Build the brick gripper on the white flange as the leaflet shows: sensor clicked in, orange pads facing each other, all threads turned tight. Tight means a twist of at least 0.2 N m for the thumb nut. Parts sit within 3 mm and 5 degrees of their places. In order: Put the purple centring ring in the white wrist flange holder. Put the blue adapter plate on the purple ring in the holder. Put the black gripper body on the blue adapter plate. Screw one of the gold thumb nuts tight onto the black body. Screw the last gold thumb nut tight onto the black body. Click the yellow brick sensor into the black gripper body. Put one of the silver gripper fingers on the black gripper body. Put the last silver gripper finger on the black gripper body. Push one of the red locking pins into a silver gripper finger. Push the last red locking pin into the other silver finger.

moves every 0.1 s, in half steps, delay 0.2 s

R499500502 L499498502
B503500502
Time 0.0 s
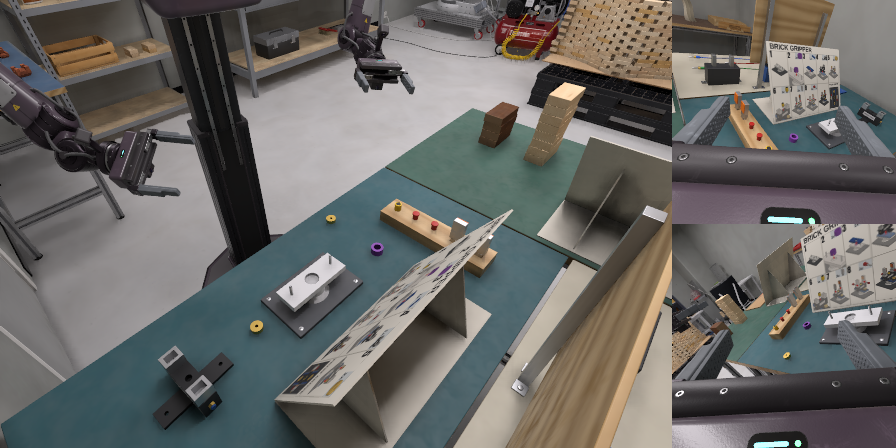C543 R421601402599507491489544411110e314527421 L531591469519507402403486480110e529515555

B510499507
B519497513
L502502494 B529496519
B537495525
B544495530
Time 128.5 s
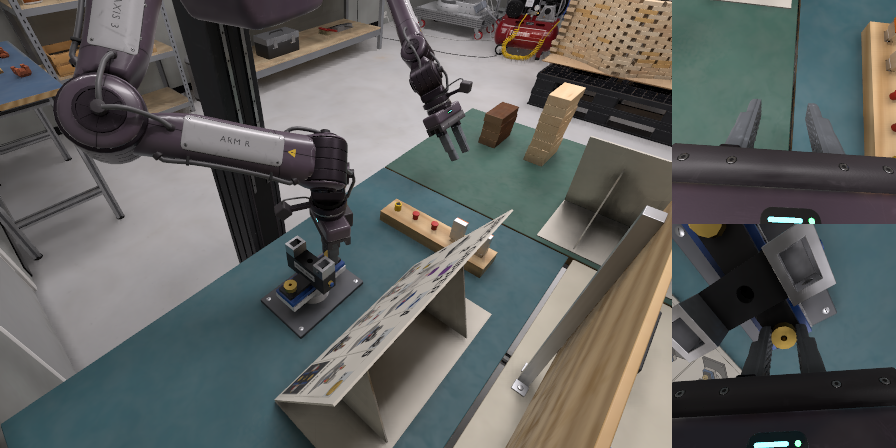C543 R494644378500600500464500593024e427550352 L580631455546577456431499427046e532542554

R498500501500530500500
R498500501500560500500
R498500501500572500500
R498500501500570500500
R498500501500544500500
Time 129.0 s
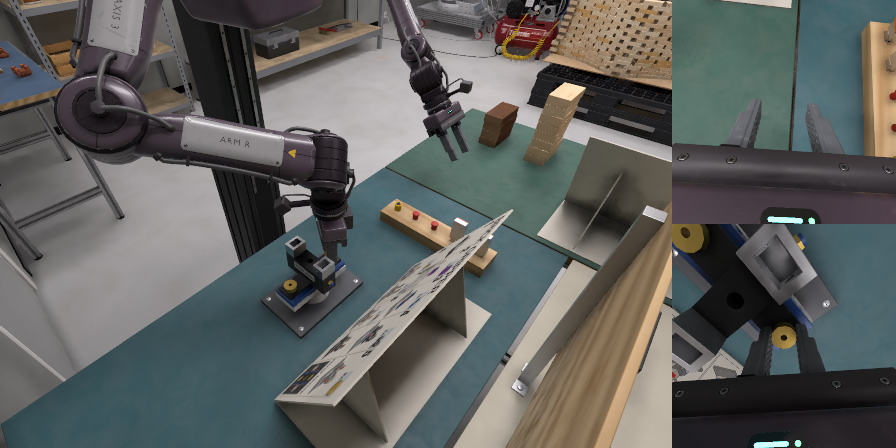C543 R494644378500600500492500600023e426552353 L580631455546577456431499427046e532542554

R497500502500518500500
hold
hold
R498500501500502500511
hold
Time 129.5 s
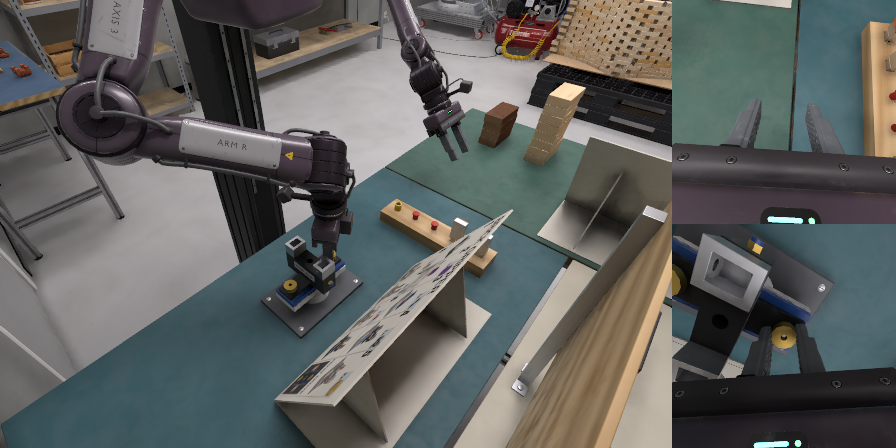C543 R494644378500600500518500598024e425553355 L580631455546577456431500427046e532542554

hold
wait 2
R498498501500502500500
R497498499500494500500
R497498499500454500500
R498498501500414500500
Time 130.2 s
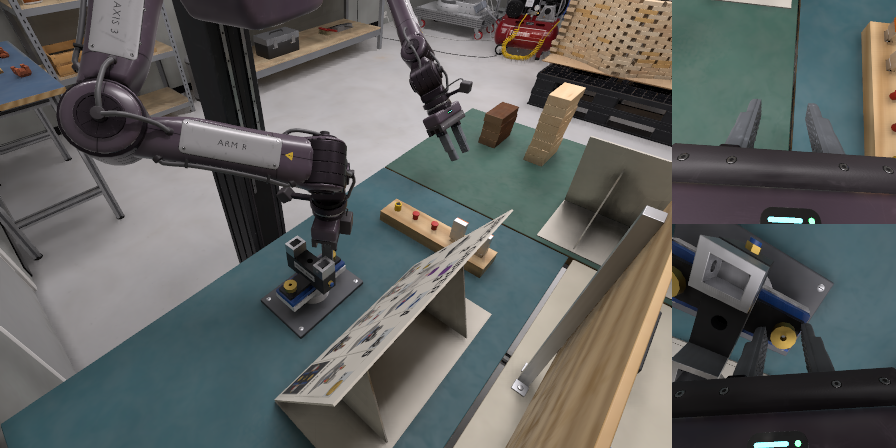C543 R494644378500600500518500598035e425553355 L580631455546577456431499427046e532542554

R498500501500396500500
R498500501502392499500
R498498501502390499500
R497498499500392500500
R497498499500392500500
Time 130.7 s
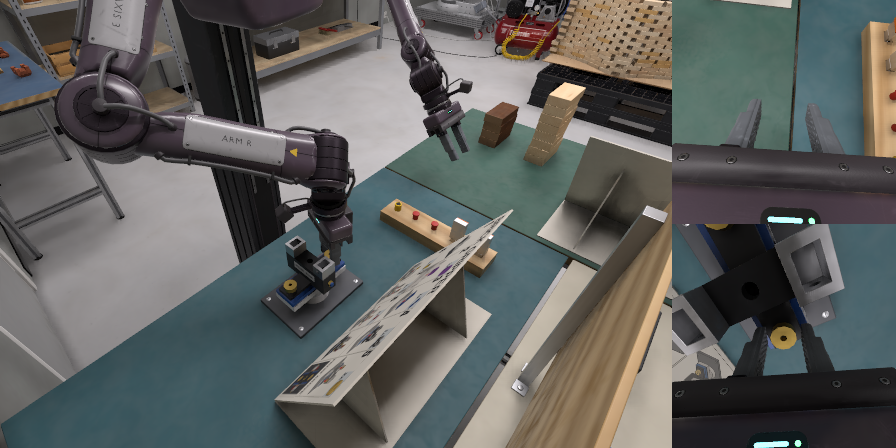C543 R494644378499600501438499578035e429549350 L580631455546577456431499427046e532542554

R498500501500392500500
R498500501500390500500
R498498501502392499500
R498498501503392501500e522480485
R498500501500392500500
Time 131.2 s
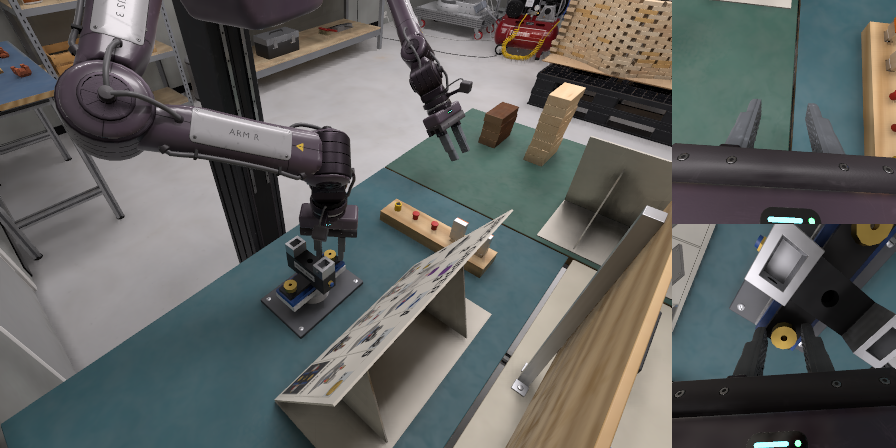C543 R494644378499600500400499496035e432545347 L580631455546577456431499427046e532542554

R500498500500392500500
R496498500500392500500
R498498501502392499500
R498500501502392499500
R498500501500390500500
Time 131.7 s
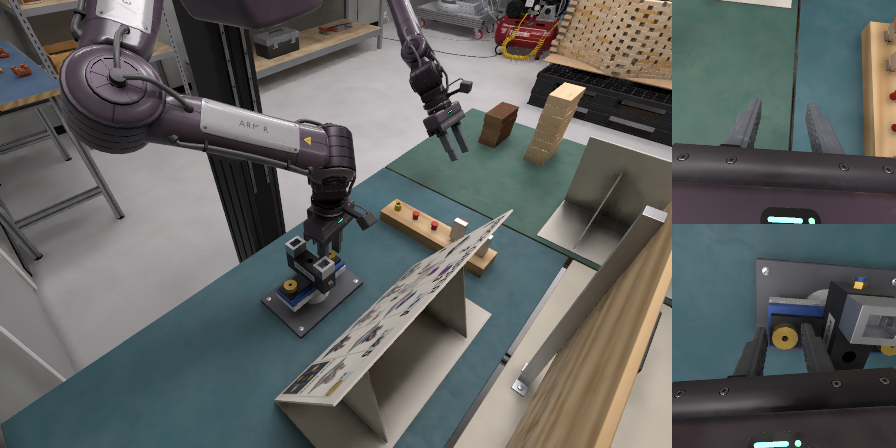C543 R494644378499600500453499412035e437540344 L580631455546577456431500427046e532542554

R497494499500398500500
R499470498500438500500
R498448501500480500505
R500442504502498499500
R503450510501504495500
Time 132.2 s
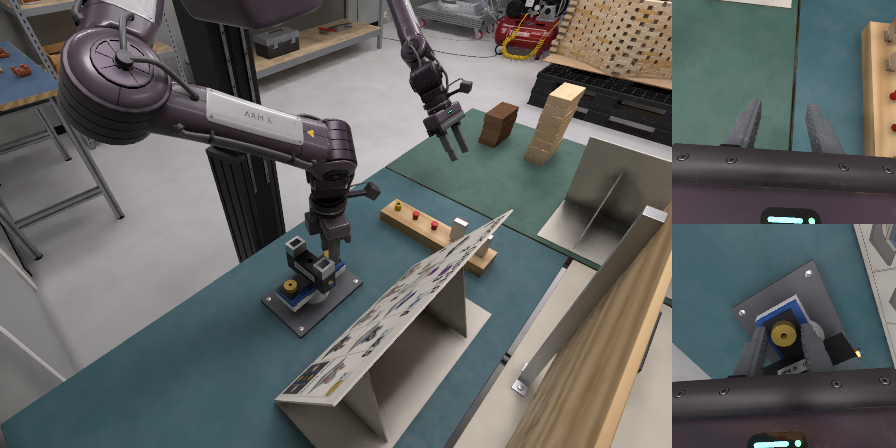C543 R494640378499600499540500408035e439534341 L580631455546577456431499427046e532542554

R520468530502508487500
R536488555505512481500
R551502577507514475500e516522512
R557510587506516471500e519532517
R559514591507518468500e517538522
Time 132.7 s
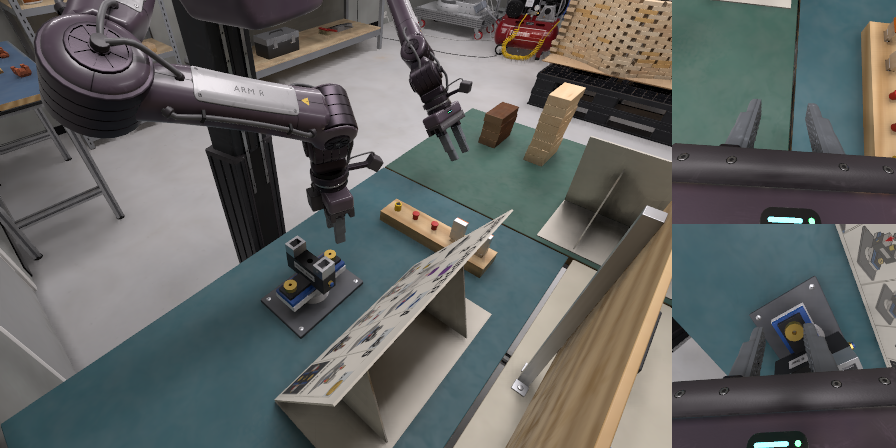C543 R500631387511599502533498406040e439535341 L579631455546577456431500427046e532542554

R559516591506518466500
R563518589506516466500
R562520587507516468500
R562524584506518466500
R561526578506518466500
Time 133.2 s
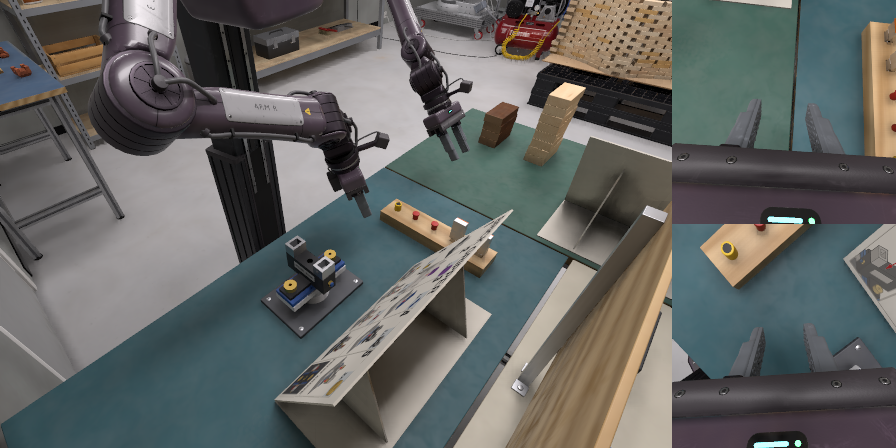C543 R515635409537593504519497402040e444544347 L580631455546577456431500427046e532542554

R558532561506516471500
R551534540504512475500
R530520520503506485500
hold
R499500498501500497500
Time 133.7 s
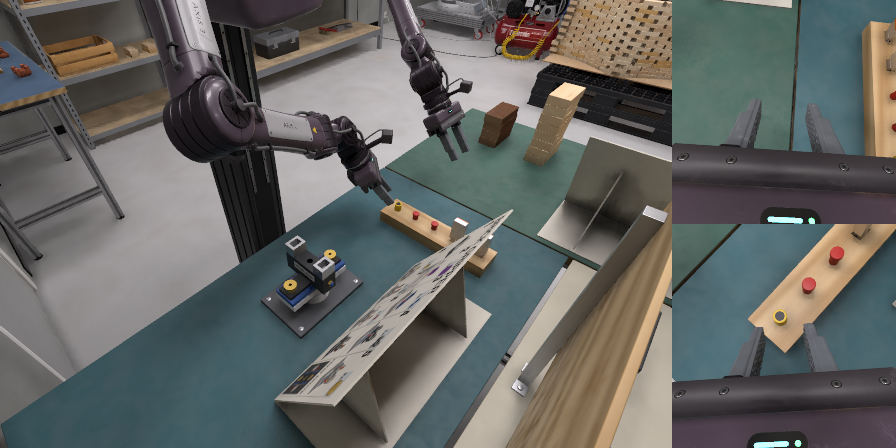C543 R533644429561579501503500400040e457556362 L580631455546577456431499427046e532542554

hold
hold
R512518500
R525536499
R525536499
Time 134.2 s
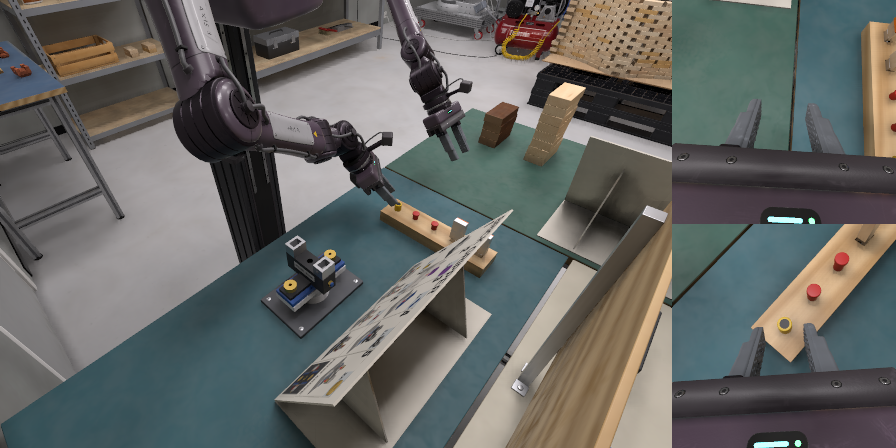C543 R534645429562578502502500400040e458557363 L580631455546577455431499427046e532542554

R521526500
R509514499
hold
hold
R497498499500500500460
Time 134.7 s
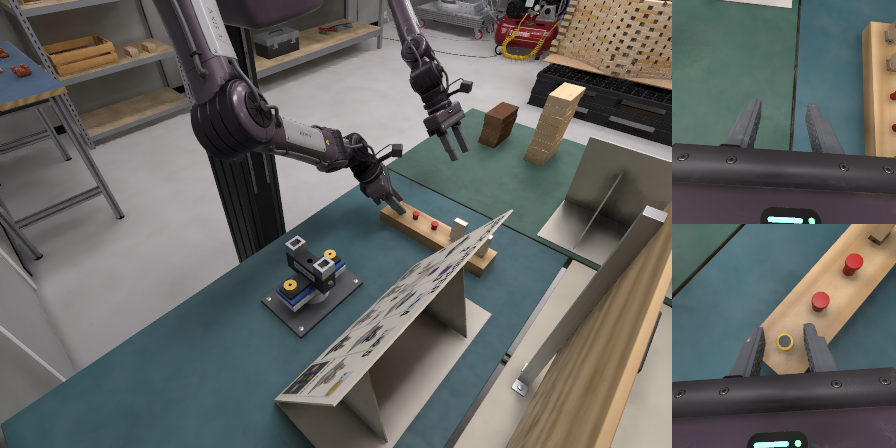C543 R539652429562578501502500400040e461559367 L580631455546577455431499427046e532542554

hold
hold
hold
hold
hold
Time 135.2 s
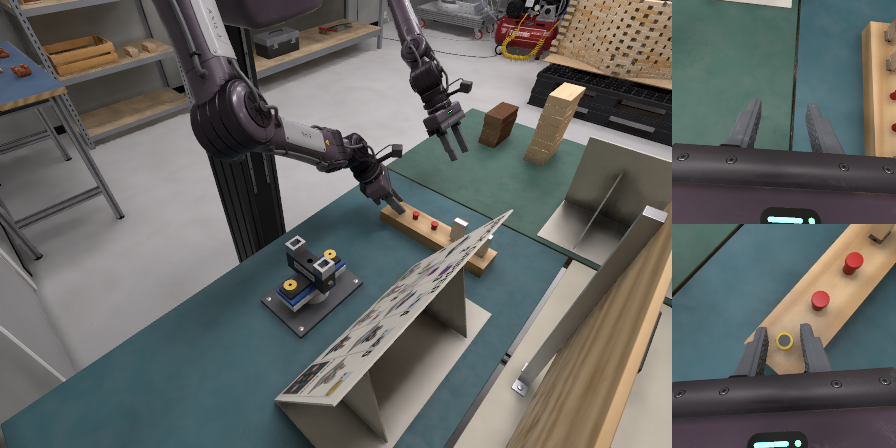C543 R539652429562578501502500400025e461559367 L580631455546577455431499427046e532542554

hold
hold
R497478499
R496454498499502498500
R489436488500510500500
R478428474500520500500
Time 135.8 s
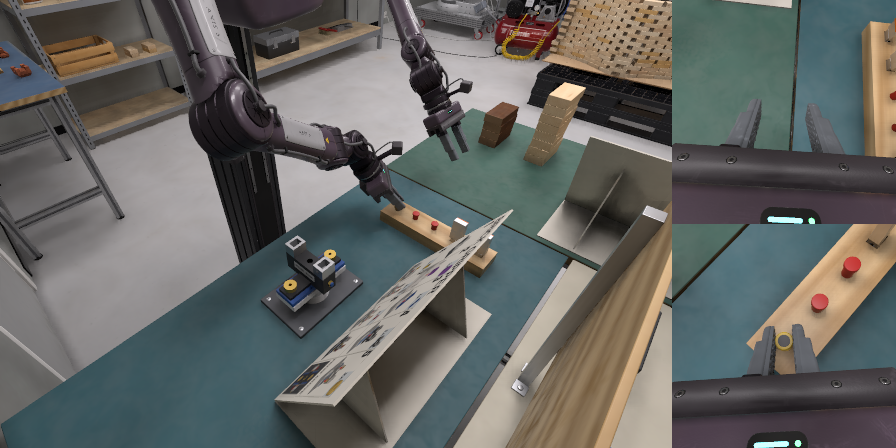C543 R539647428563578501502500400016e460558365 L580631455546577455431499427046e532542554

R459434450499524498500
R440448433500526500500
R429462421500528500500
R427472417499530498500
R426478416499530498500
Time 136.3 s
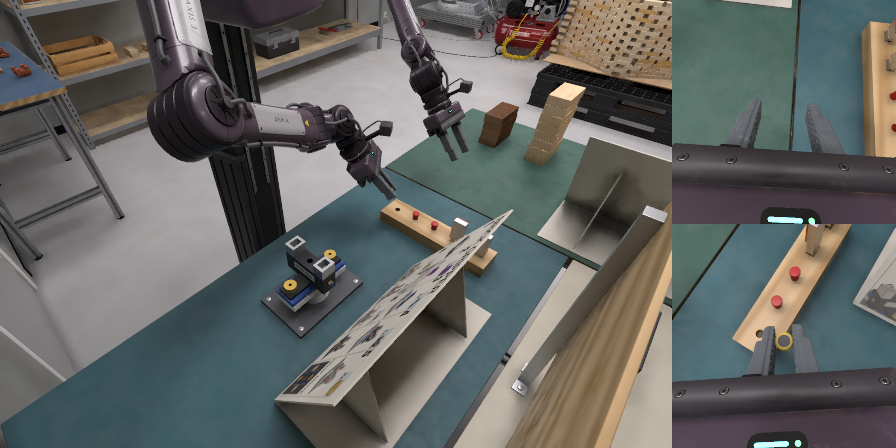C543 R527631414561578488480500402016e450550353 L580631455546577455431499427046e532542554

R425482414498528501500
R423488415498528501500
R423490415500530500500
R422490416500530500500
R422492416499528498500e434470485
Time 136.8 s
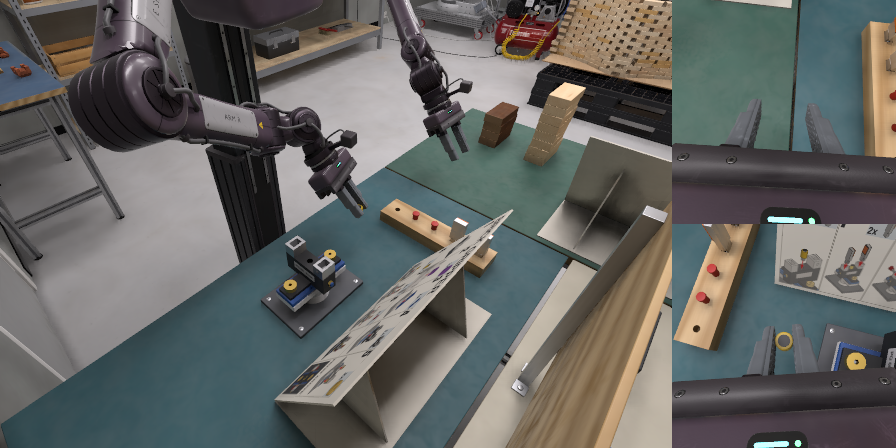C543 R507627391555578472454500411016e438540344 L580631455546577455431499427046e532542554

R423498418497528499500e425472490
R426502420498528501500
R442510439500522500500
R463516459500516500500
R481512479
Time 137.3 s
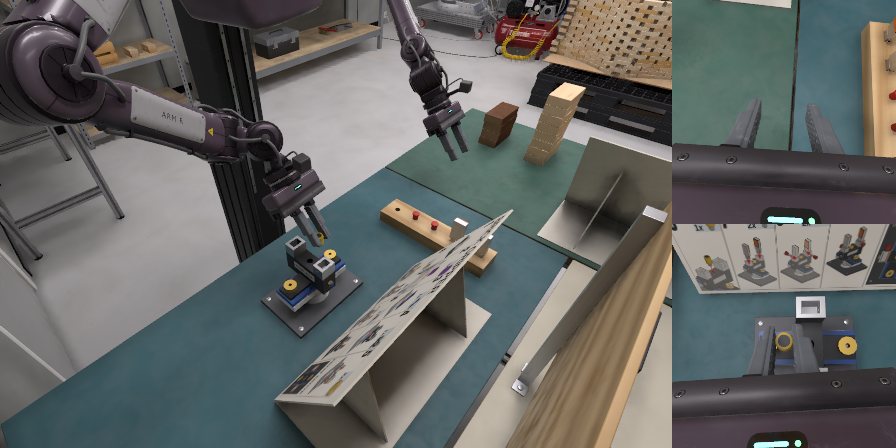C543 R488627369547578459433500425016e420531341 L579630455546577456431500427046e532542554

hold
R498498501
hold
hold
hold
hold
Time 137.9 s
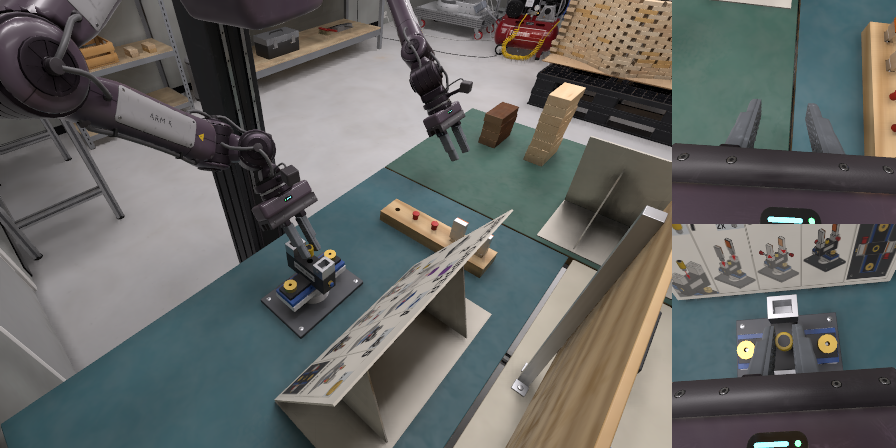C543 R485628367545578457431500428016e419531341 L580631455546577456431500427046e532542554

R499500503
hold
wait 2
R497506502
R497512502
R498512501499500498500
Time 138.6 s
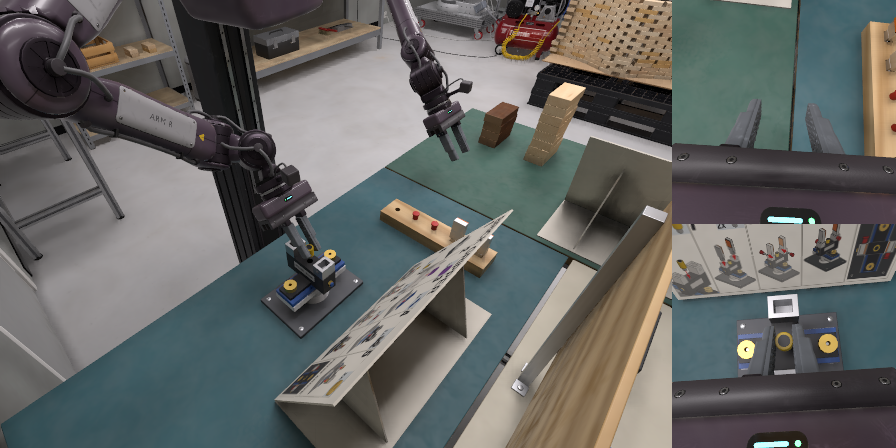C543 R486629367545578457431500428016e419531341 L580631455546577456431500427046e532542554

R498510501
R497508502
R497506502
hold
hold
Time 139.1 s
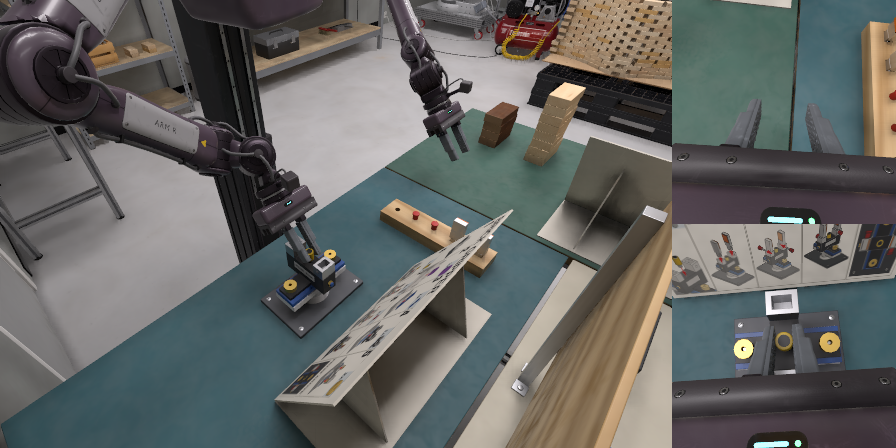C543 R485632367545578457431500428016e420533342 L580631455546577456431500427046e532542554

hold
R498502501
R498504501
R499506503
R499508503
R498508501
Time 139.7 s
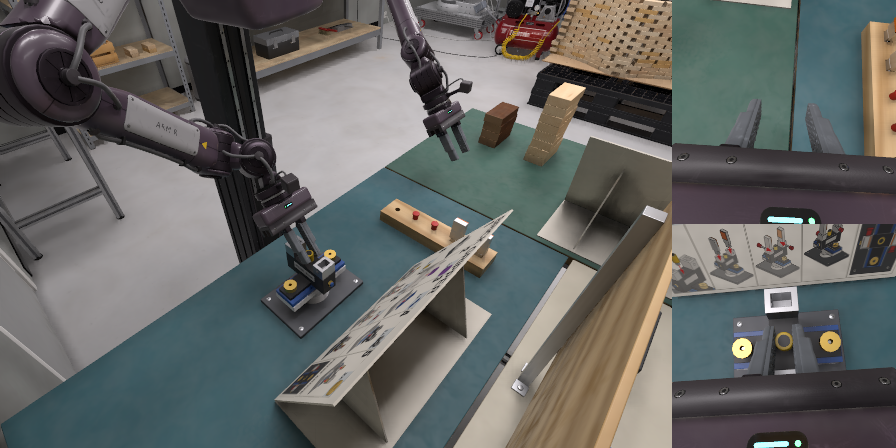C543 R485633367545578457431500428016e421533342 L580631455546577456431500427046e532542554

R498510501
hold
hold
R497502502
R497494502
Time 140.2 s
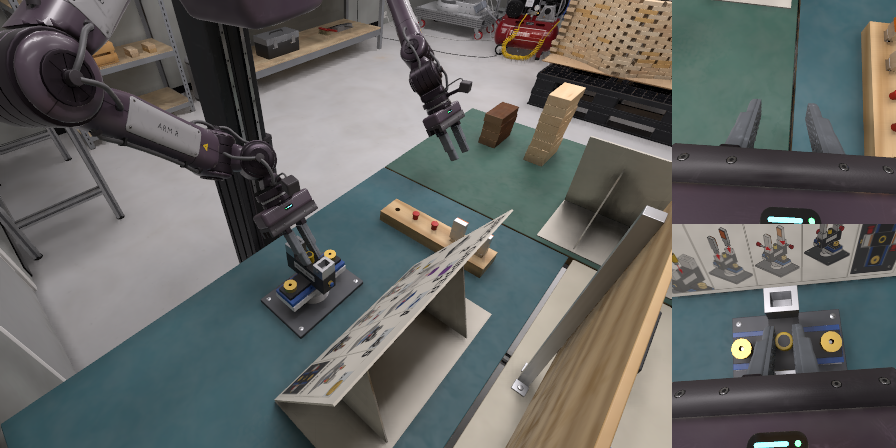C543 R485634367545578456431500428016e421534342 L579631455546577455431500427046e532542554

hold
hold
hold
hold
R499494503500500500518
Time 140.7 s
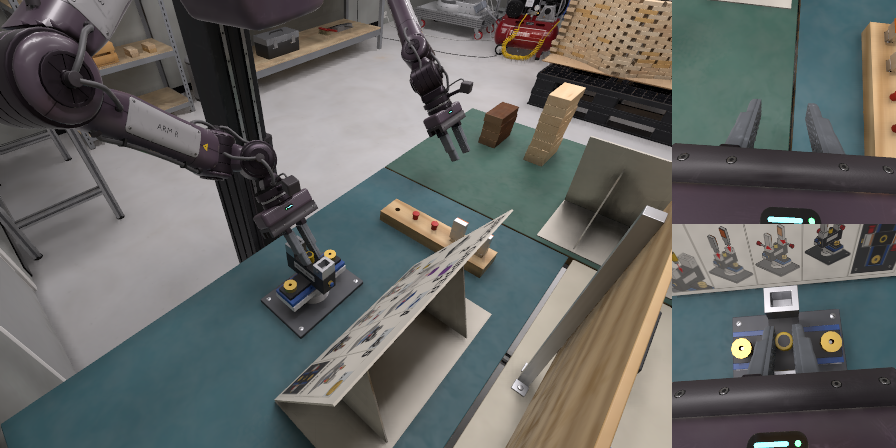C543 R485634367545578457431500428016e421534342 L580631454546577456431500427046e532542554

hold
hold
hold
R497494502
hold
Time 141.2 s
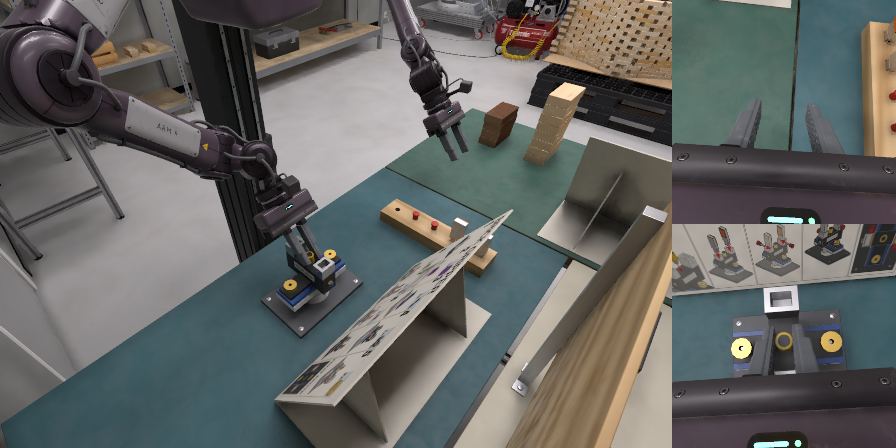C543 R486633367545578457431500428022e421534342 L579630455546577456431500427046e532542554

R498496501
R498474501
R498450501500500500505
R509442508499500498500
R526448517
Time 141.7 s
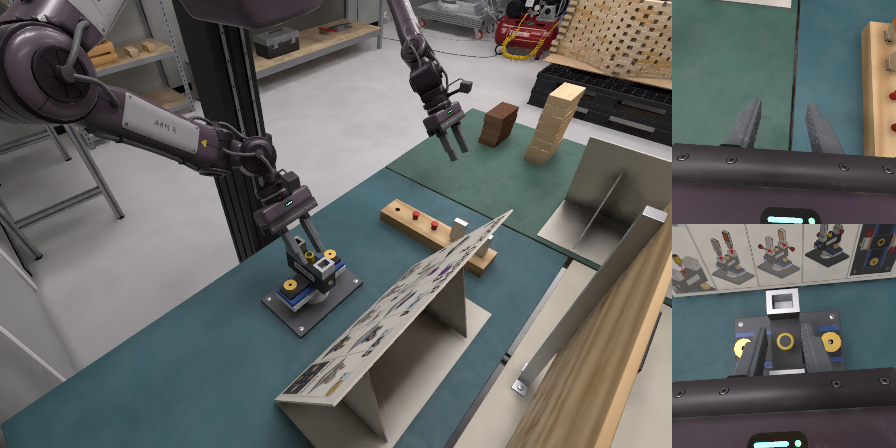C543 R485629367545578457431500428034e418530341 L580631455546577456431500427046e532542554

R550460531e543516498
R572472541e570536506
R585484548497500499500e581550513
R587494551
R588500553499500498500
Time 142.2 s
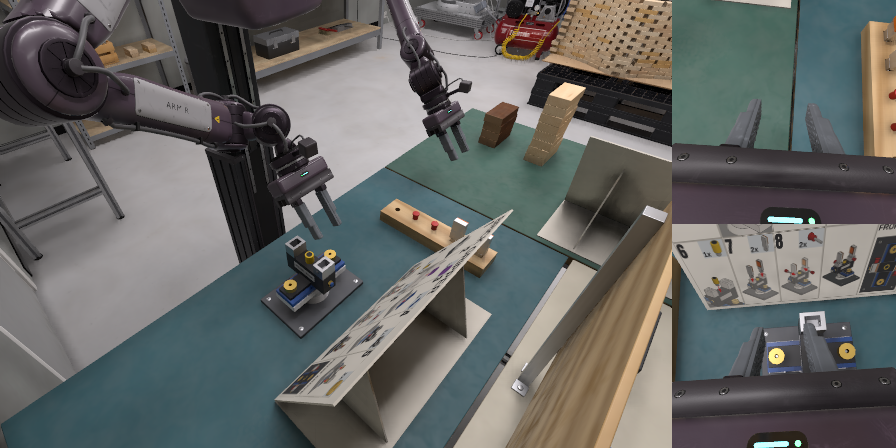C543 R499618374546577456431500428039e431536342 L579631455546577456431500427046e532542554

R586504552
R584508553499500498500
R585512551
R586516549499500498500
R585518548
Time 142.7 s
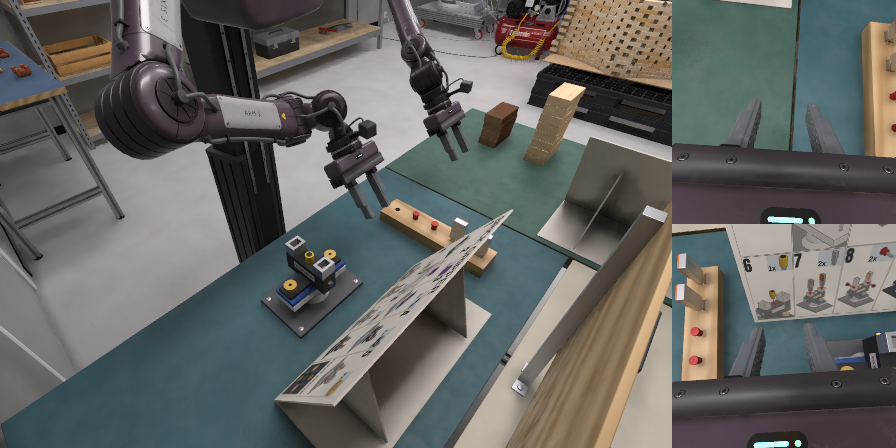C543 R524619388546576455431500428039e448550353 L580631455546577456431499427046e532542554

R585520548499498498500
R585526543499498498500e541544578
R585532539e539538584
R582536534501500497500e538528582
R570540517e534520571
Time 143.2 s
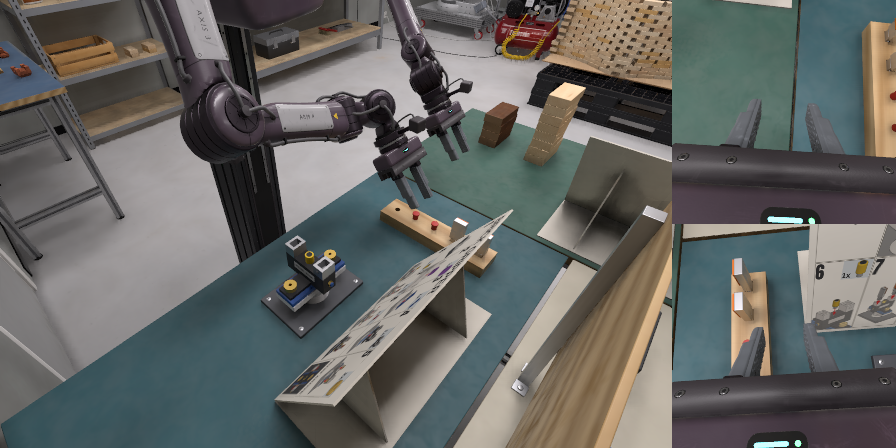C543 R549626401547575454431499428039e461562373 L580631455546577456431499427046e532542554

R554542501499498498500e525514555
R528526496
R505508497
hold
hold
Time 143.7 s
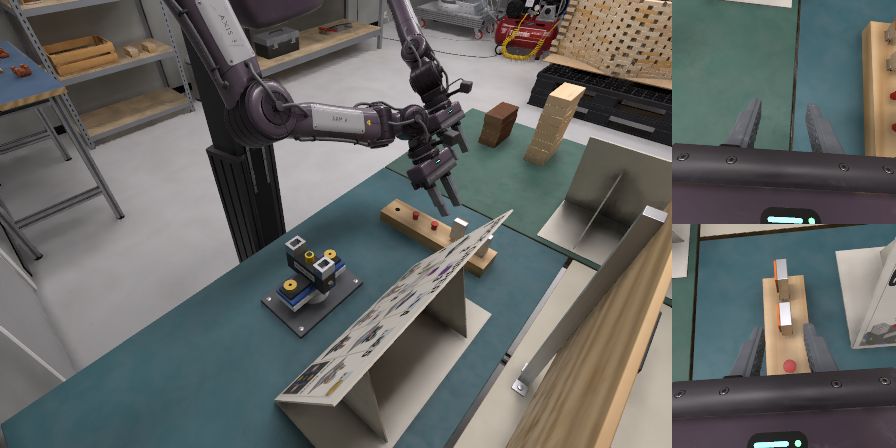C543 R563635404547575453431499428039e466565384 L580631455546577455431499427046e532542554

hold
hold
hold
hold
R496498498
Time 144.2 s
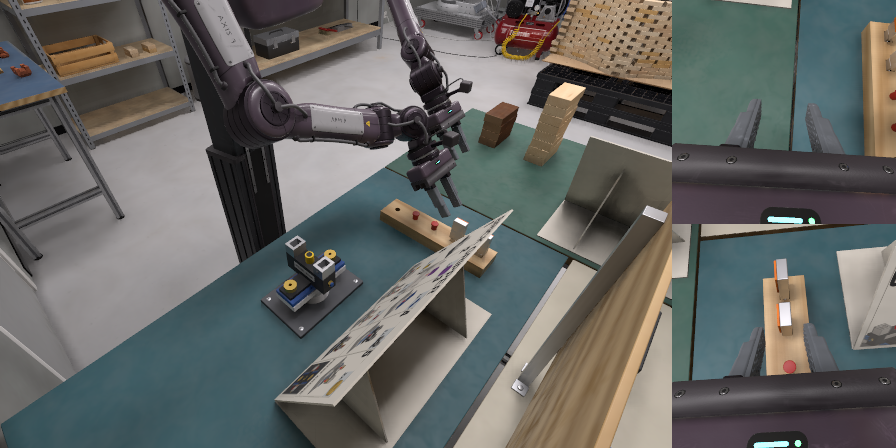C543 R563635404548575454431499428039e466565384 L580631455546577455431499427046e532542554

hold
hold
hold
R507512492
R515526482
R519532477
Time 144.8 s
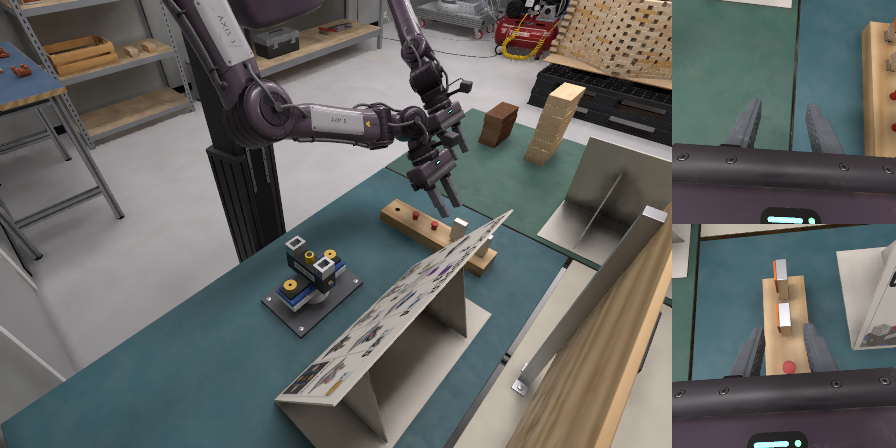C543 R563635404548575454431499428039e466565385 L580631455546577455431499427046e532542554

R519530480
R514524485
R509518488
R502508492
R498500497
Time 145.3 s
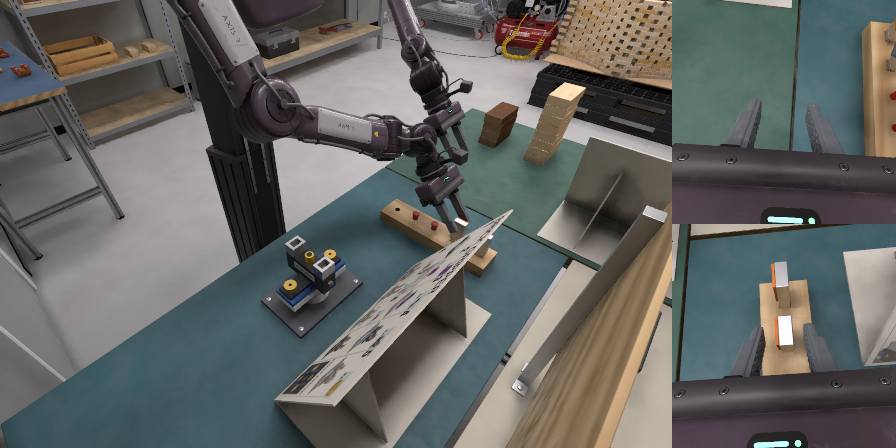C543 R569644399548575454431499428039e469566390 L580631455546577456431499427046e532542554

hold
R497498499500500500460
hold
hold
hold
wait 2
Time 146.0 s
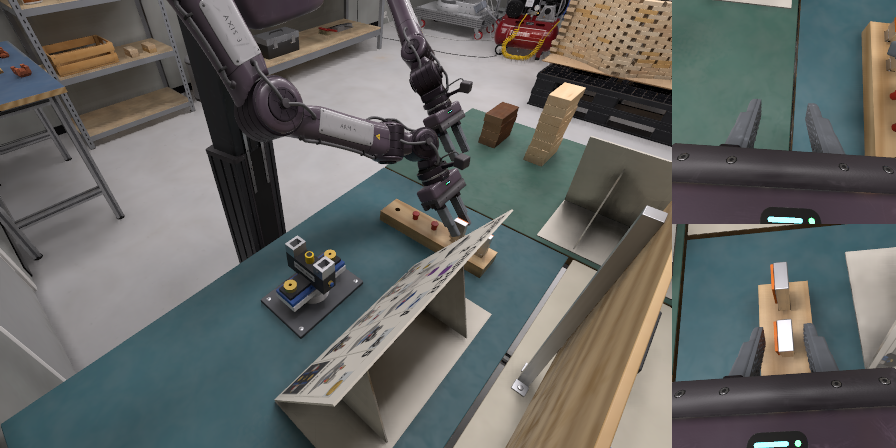C543 R569644398548575454431499428033e469566390 L580631455546577455431499427046e532542554

hold
hold
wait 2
R497476499
R497452499501498497500
R495432499502486499500
